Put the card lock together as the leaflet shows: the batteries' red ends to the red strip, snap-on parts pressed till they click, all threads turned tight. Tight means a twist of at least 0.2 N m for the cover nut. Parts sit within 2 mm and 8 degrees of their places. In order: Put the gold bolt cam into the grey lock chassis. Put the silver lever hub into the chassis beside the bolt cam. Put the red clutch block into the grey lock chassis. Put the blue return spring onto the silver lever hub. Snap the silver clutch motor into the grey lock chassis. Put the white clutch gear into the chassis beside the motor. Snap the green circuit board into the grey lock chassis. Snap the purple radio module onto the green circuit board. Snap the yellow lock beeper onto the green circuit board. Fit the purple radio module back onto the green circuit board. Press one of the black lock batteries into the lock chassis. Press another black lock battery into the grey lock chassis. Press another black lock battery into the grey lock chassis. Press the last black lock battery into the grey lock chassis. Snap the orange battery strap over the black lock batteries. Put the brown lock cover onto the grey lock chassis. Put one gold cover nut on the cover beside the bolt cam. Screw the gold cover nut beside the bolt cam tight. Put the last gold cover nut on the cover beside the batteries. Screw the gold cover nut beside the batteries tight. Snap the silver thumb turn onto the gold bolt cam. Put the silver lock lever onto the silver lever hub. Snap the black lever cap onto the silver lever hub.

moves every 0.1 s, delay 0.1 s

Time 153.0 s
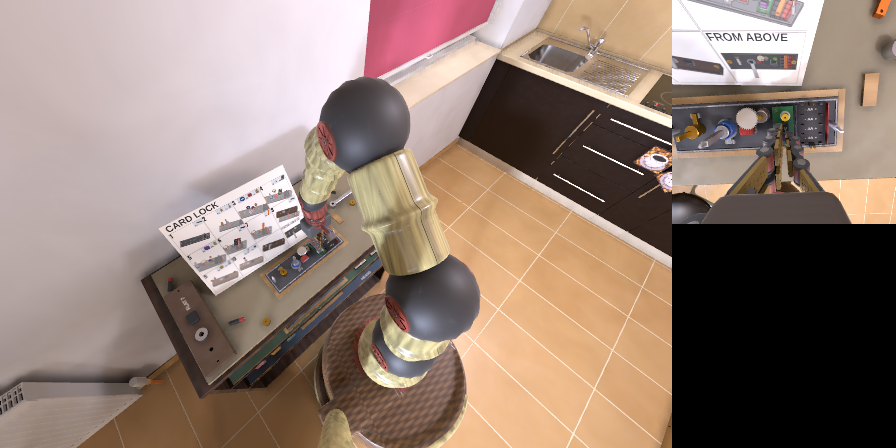C558 R486708363500600498575501567004e512548319

R501506500
hold
hold
hold
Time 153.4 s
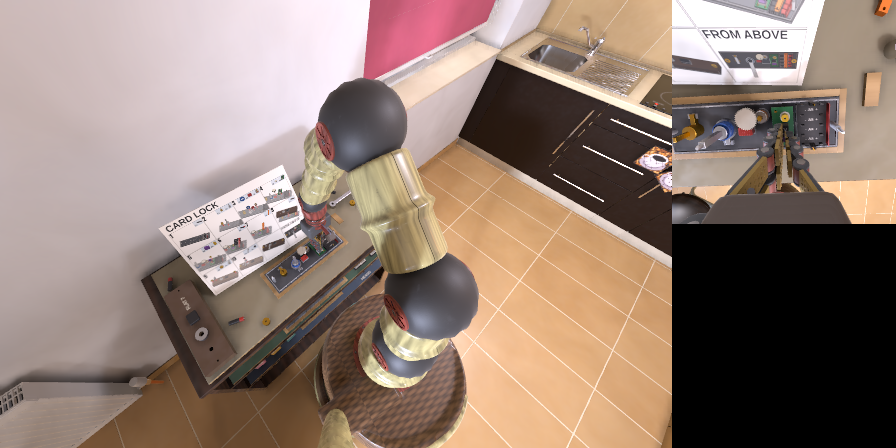C558 R486709363500600498575501567003e511548320

R501505499500500500497
R501508499
R501511499
R501513499
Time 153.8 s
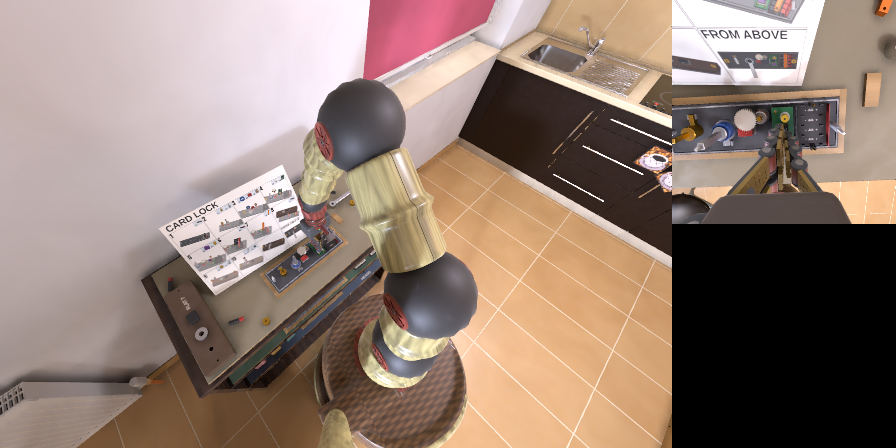C558 R485709364500600498575501567000e511549321

R501514499
hold
hold
hold
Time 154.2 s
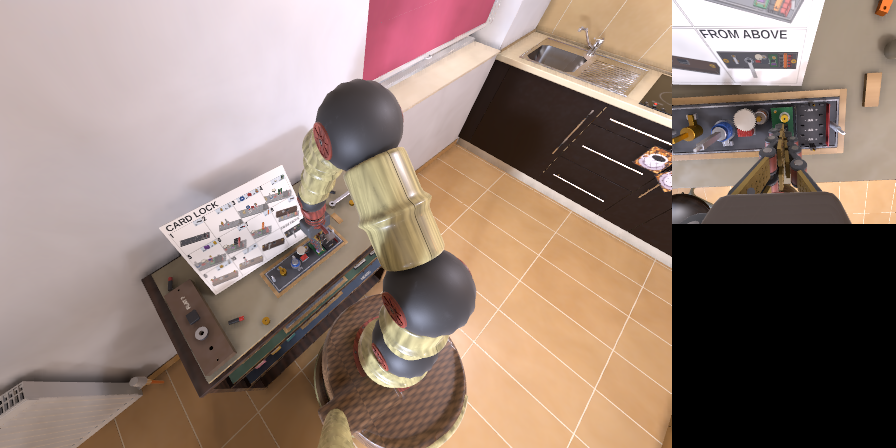C558 R485710365500600498575501567000e510549322

hold
R501505499
R501498499501500501500
R501495498502499502500
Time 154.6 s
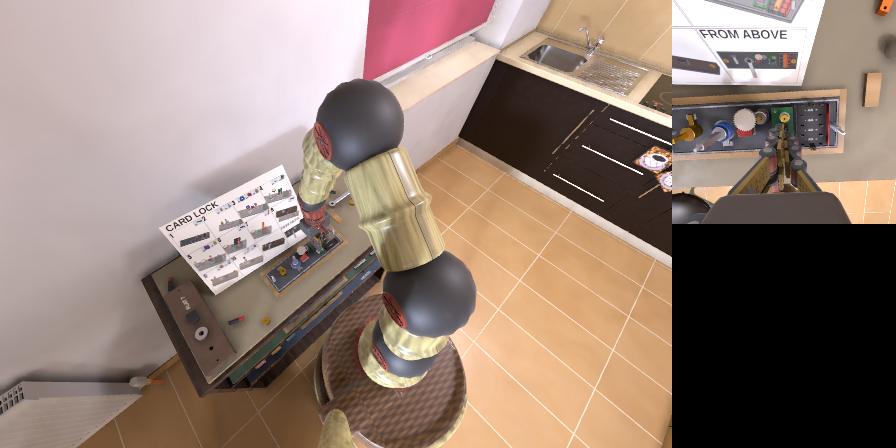C558 R485710364501600498575501567000e510549322

R502494497502499502507
R503494496502499501500
hold
R501498499
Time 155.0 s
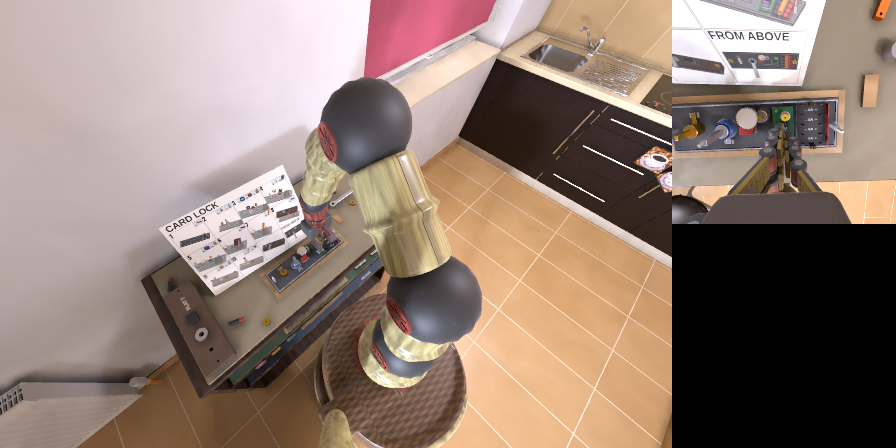C558 R486708363499600500574500568000e512547318

hold
R501499500500500500523
hold
hold
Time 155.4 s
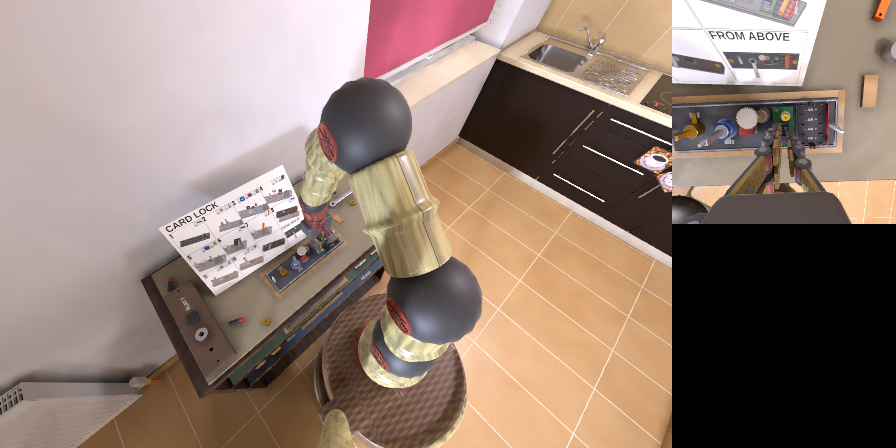C558 R486708363499600500574500568011e512547318

hold
hold
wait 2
R501500499
R501502500499500499500
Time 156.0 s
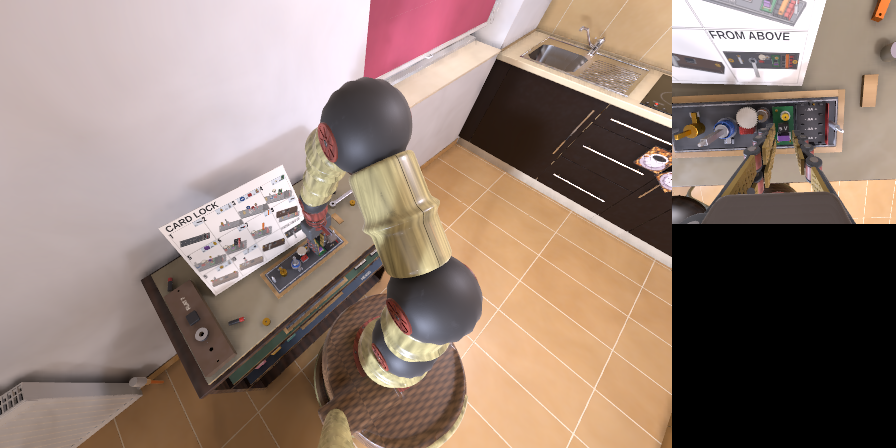C558 R486708363499600501574500568027e512547318

R501504500
R501504500
R501502499
R501500499
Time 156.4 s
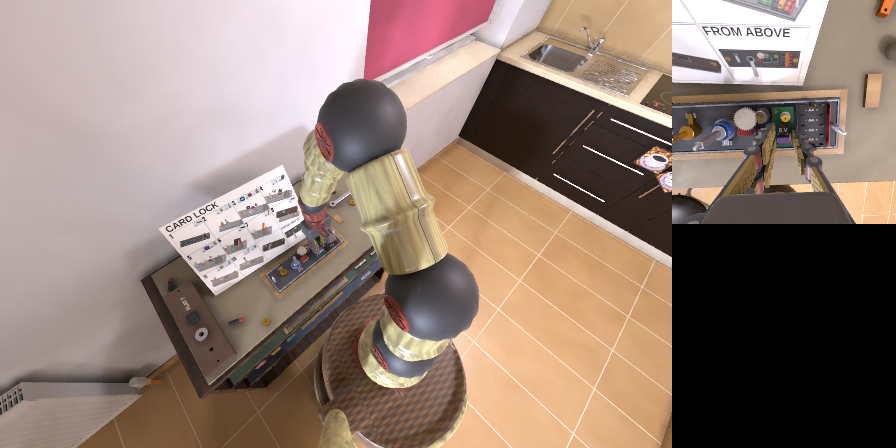C558 R486710362500600499574500568027e511548319

hold
hold
R501499500500500500483
hold
hold
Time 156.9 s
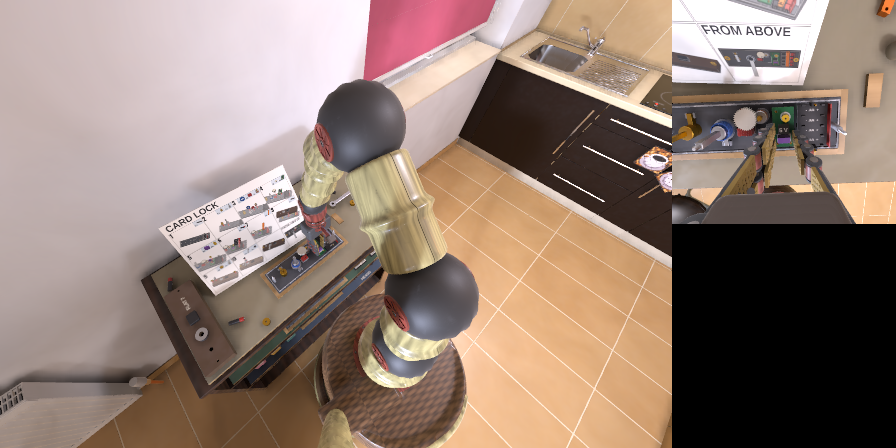C558 R486710363500600500574500568027e511549319

hold
hold
hold
hold
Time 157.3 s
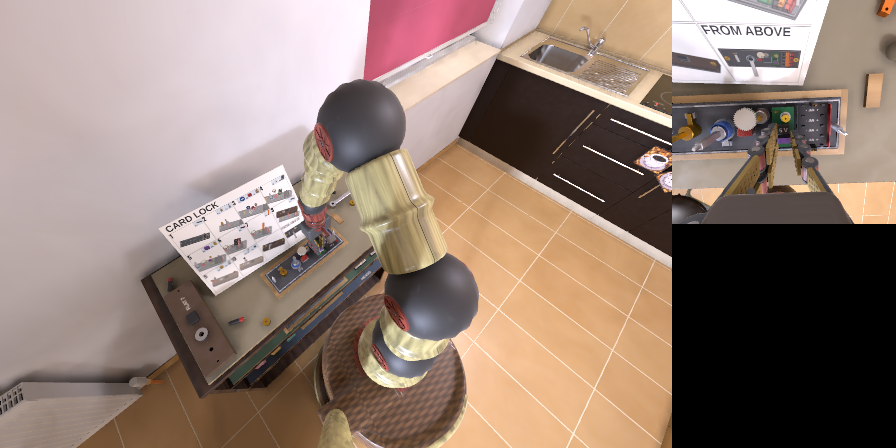C558 R486710363500600500574500568020e511549319

hold
hold
hold
hold
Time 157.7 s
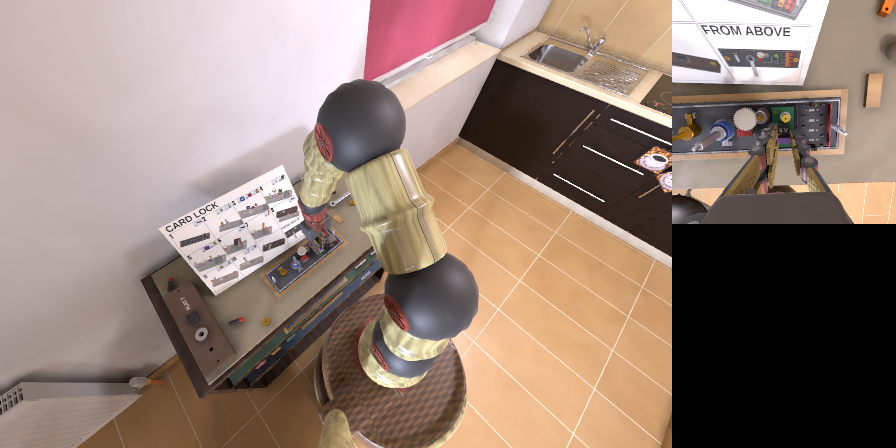C558 R486710363500600500574500568019e511549319

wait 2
R501498499
R501497499
hold
R501497500
hold
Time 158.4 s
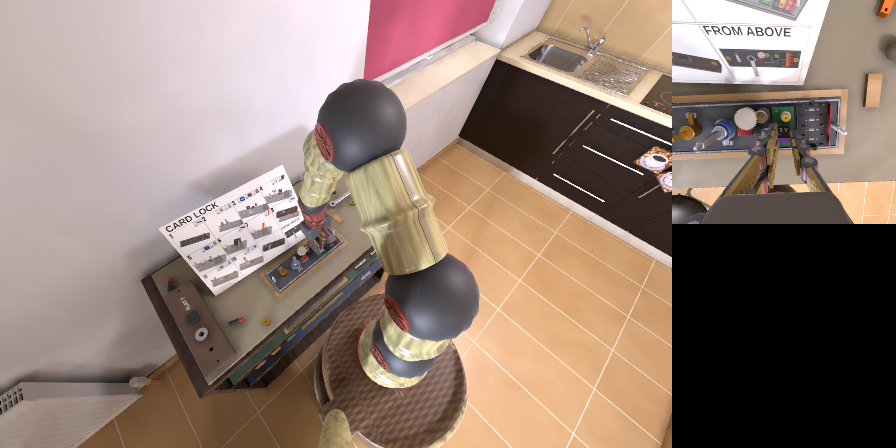C558 R486710362500600500574500568019e511548319

hold
hold
R501496500
R501494500
R501494499
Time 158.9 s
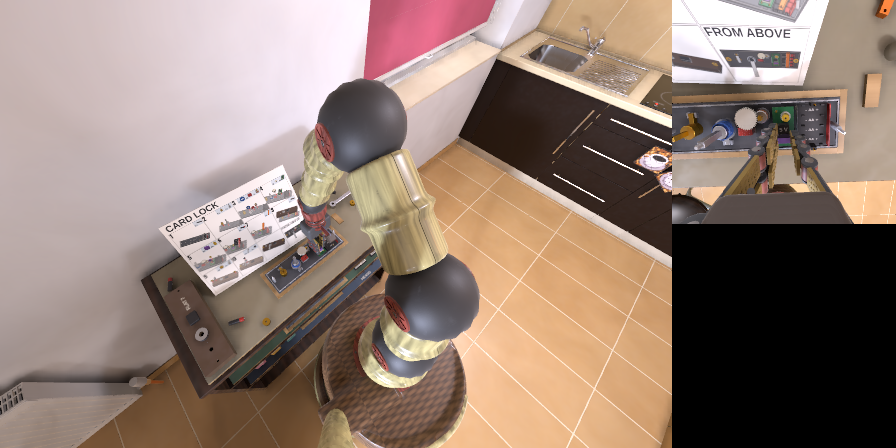C558 R486709363500600500574500568019e511548319

hold
R501501500
R501504500
R501504500
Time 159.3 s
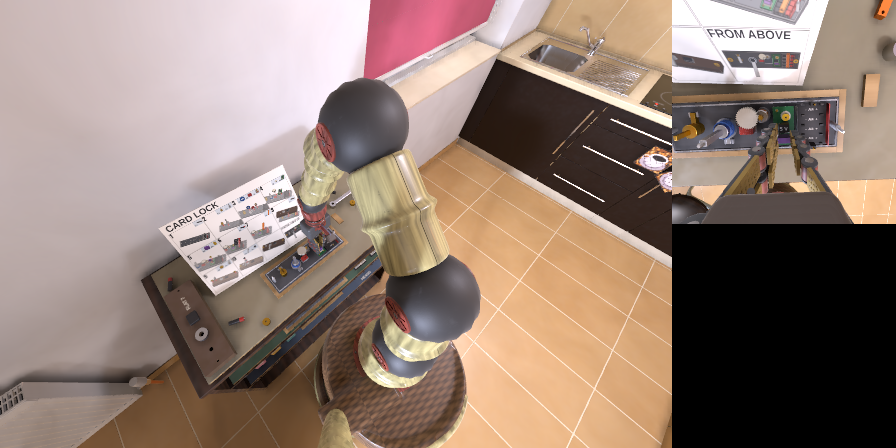C558 R486709363500600500574500568019e512548318

R501502500
R501503500
R501505500
hold
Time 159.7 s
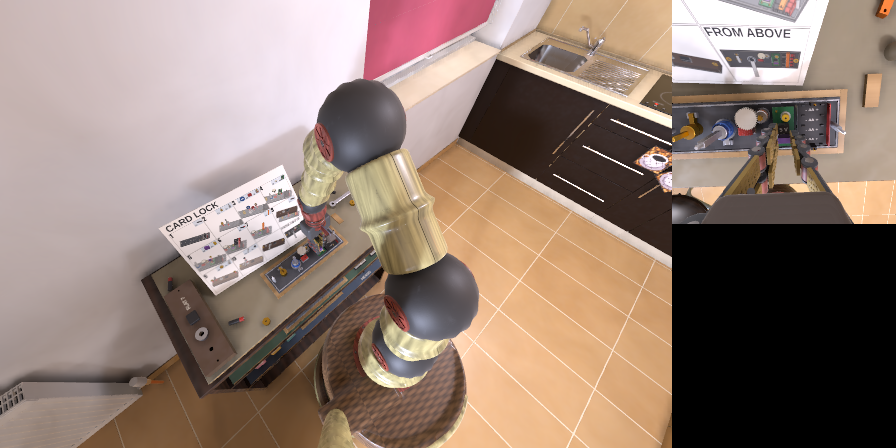C558 R486709363500600499574500568019e511549320

hold
R501501500
R501497499
R502496499
hold
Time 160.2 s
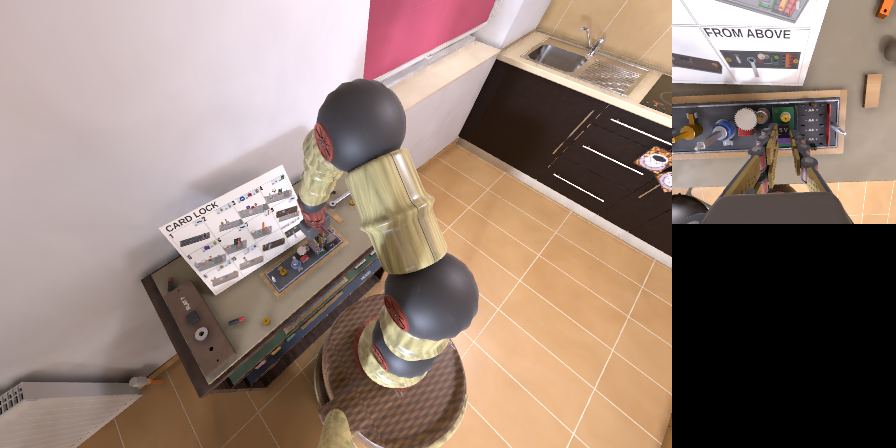C558 R486709363500600499574500568019e511548320

R502499499
R501501499
R501503499
R501504500
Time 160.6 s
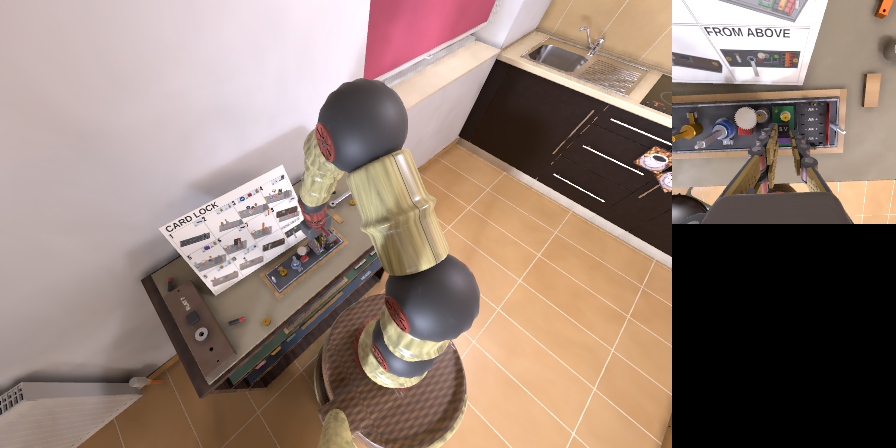C558 R486709363500600500574500568019e511548319

hold
hold
R501501499500500501510
R501501499500500501508
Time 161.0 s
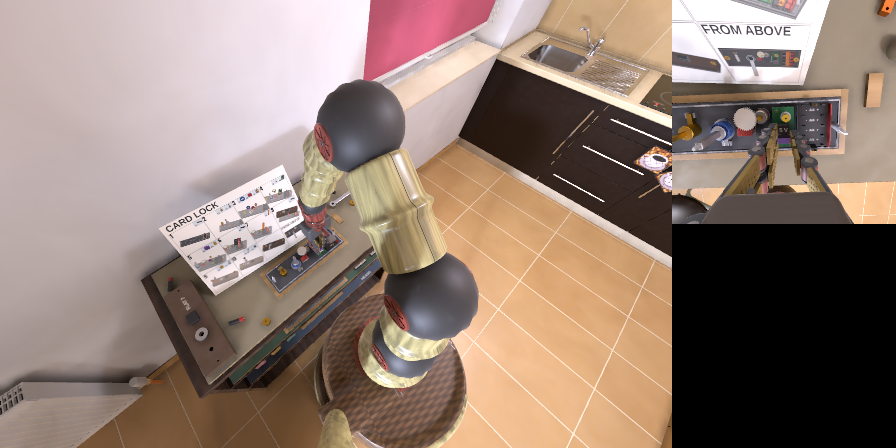C558 R486710363500600500574500568019e511549320

hold
hold
R501498500
R502494500
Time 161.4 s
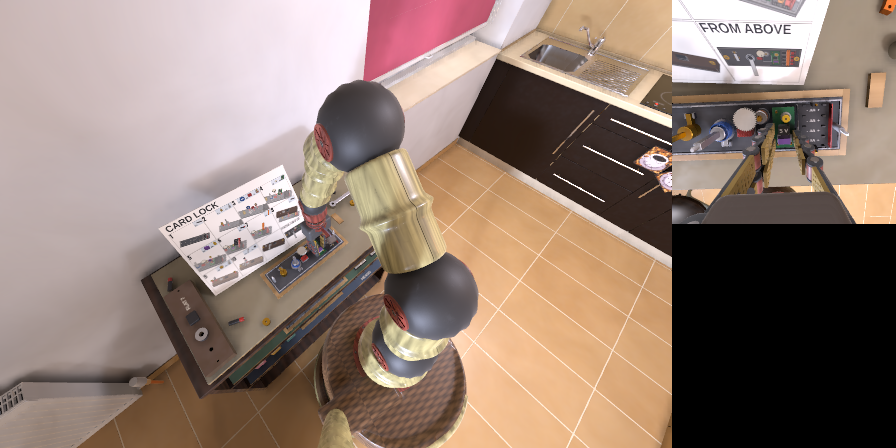C558 R486711362500600499574501568029e511549320

R502491500
R501490500
R501493499
R501495499
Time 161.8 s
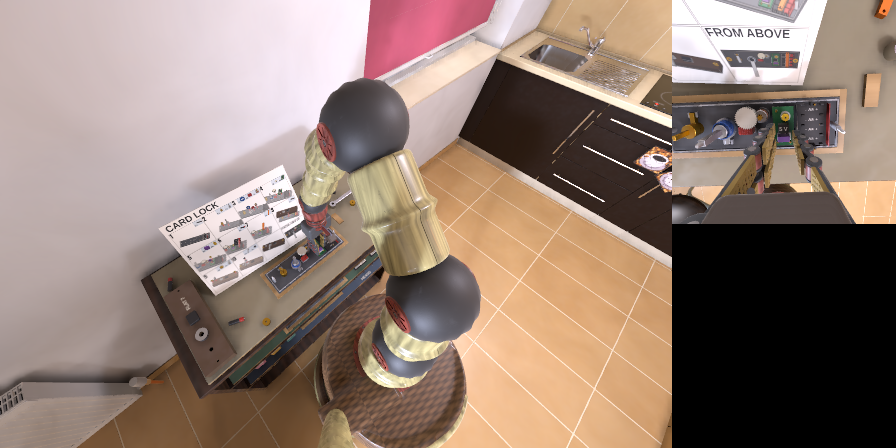C558 R486709362499600500574501568027e512548318

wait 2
R501499500
hold
R501499500500500500473
hold
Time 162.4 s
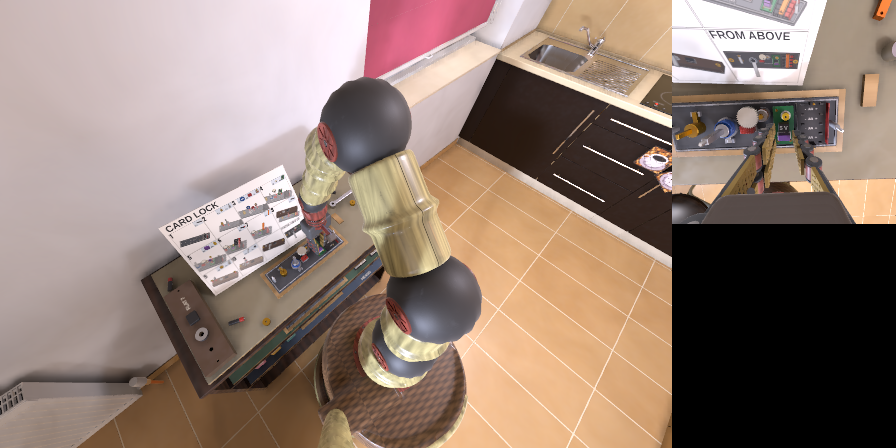C558 R486708362500600499574501568027e512547318

hold
hold
hold
hold
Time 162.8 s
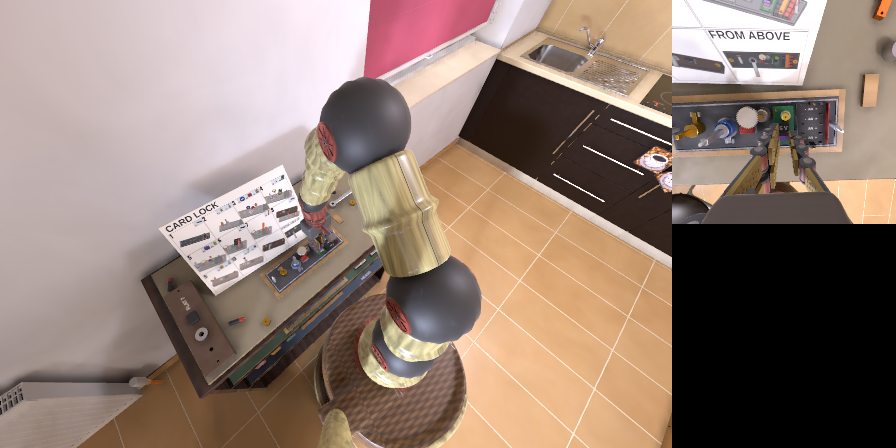C558 R486708362500600499574501568015e512547318

hold
hold
R501501499
R501504499
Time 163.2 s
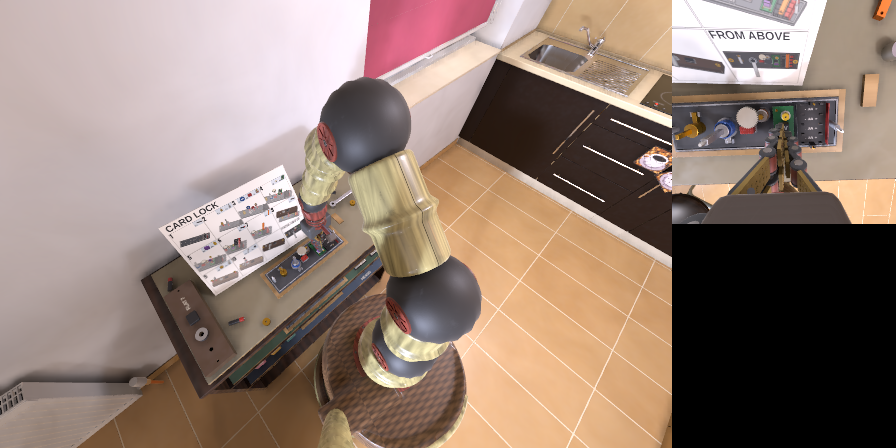C558 R486708362500600499574501568000e512547318

R501505499
R501503500
hold
hold
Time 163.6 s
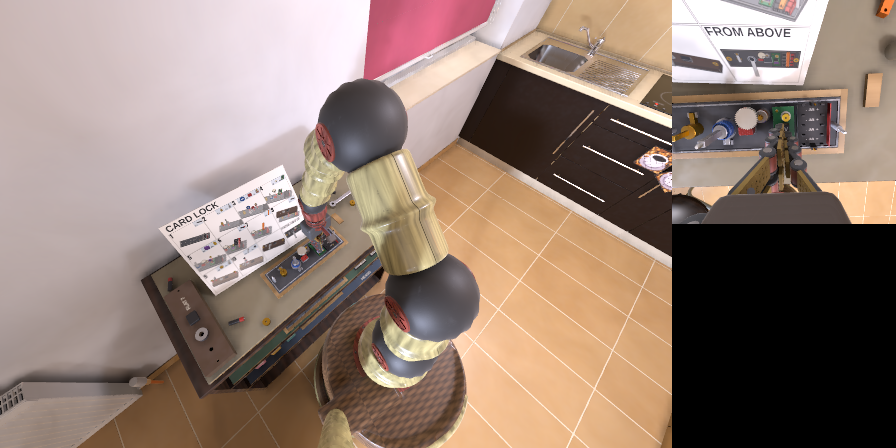C558 R486709363500600499574501568000e511548319

R501503500
R501506500
R501509500
R501512500
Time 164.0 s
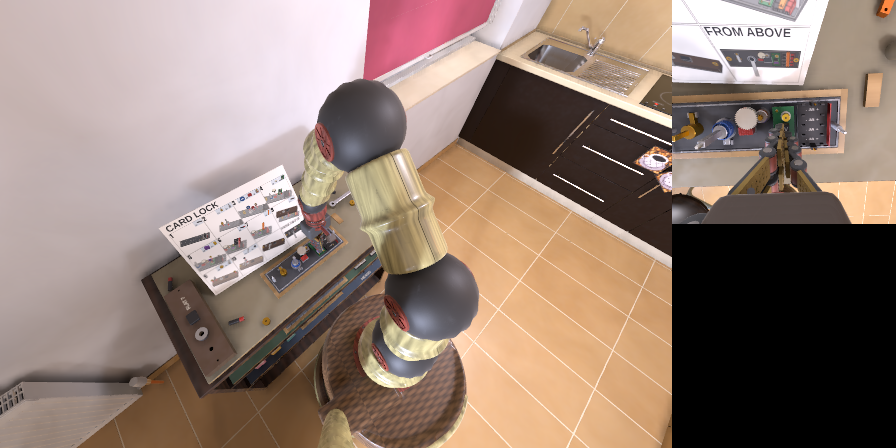C558 R485710363500600499574501568000e511549320

hold
hold
R501514500
R501517500
R501519500
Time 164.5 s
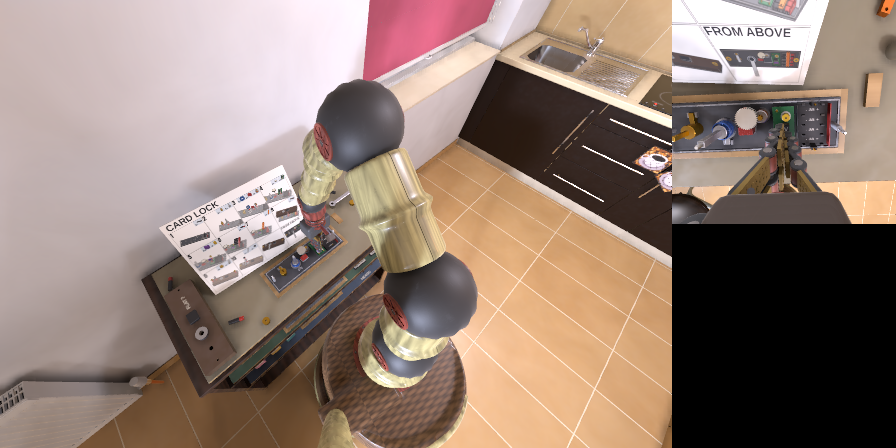C558 R485710364500600499574501568000e510549322

R501521500
hold
hold
R501516500
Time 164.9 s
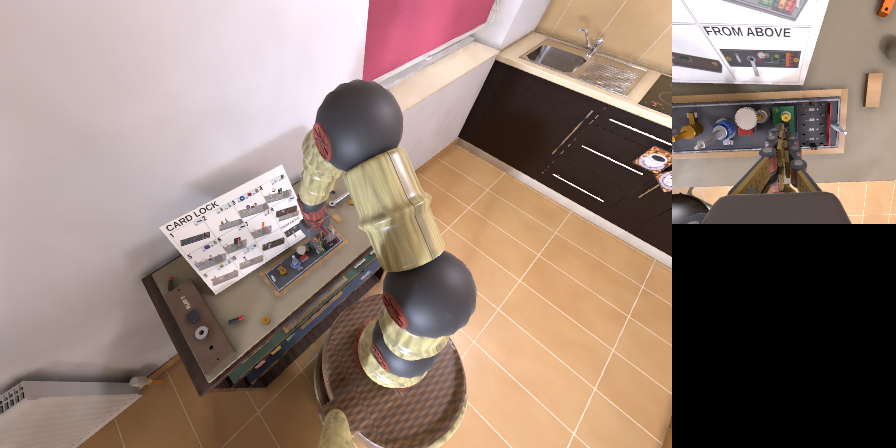C557 R485710365500600499574501568000e509549323

R502511500
R502506499
R502502499
R501501500
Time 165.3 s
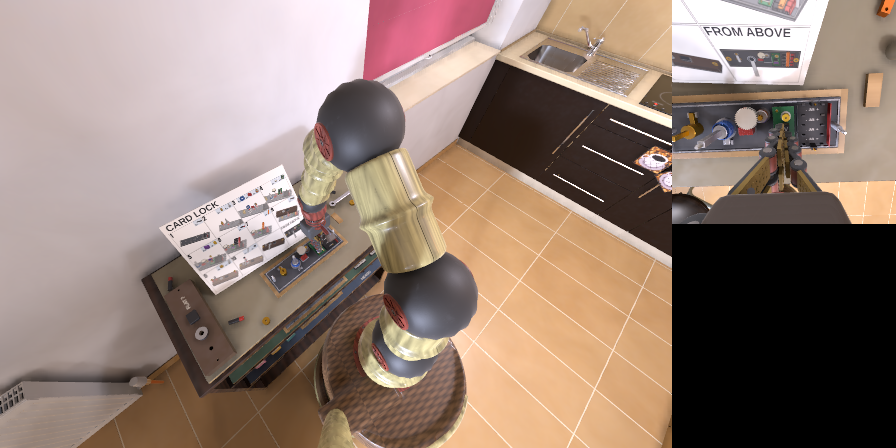C558 R485709364500600499574501568000e511549321

hold
R502501499
hold
hold
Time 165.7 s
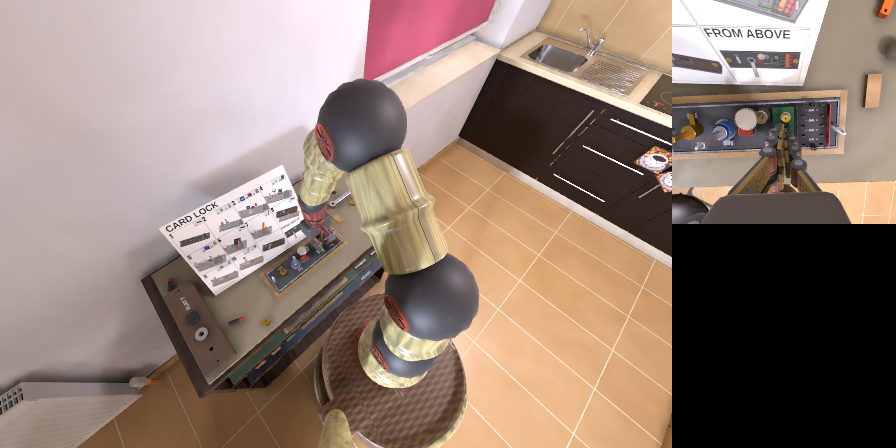C558 R486709363500600499574501568000e511548319

R502498499500500500521
R502495499
hold
hold
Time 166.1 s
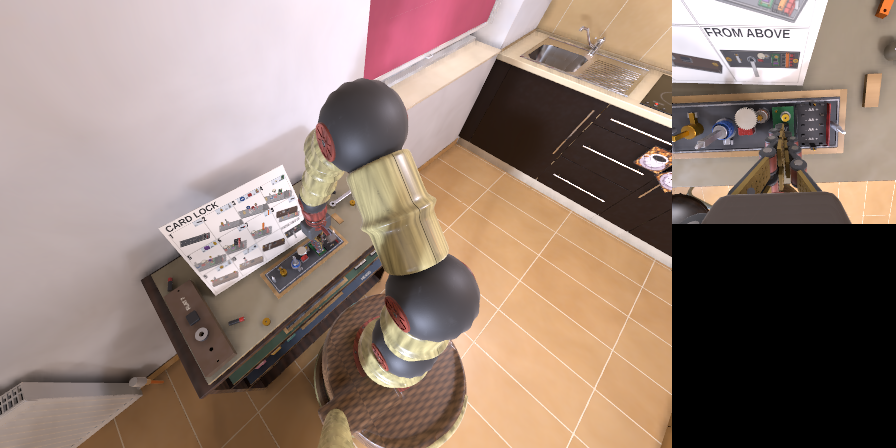C558 R486709362500600499574501568000e512548319

R501498499
hold
hold
hold
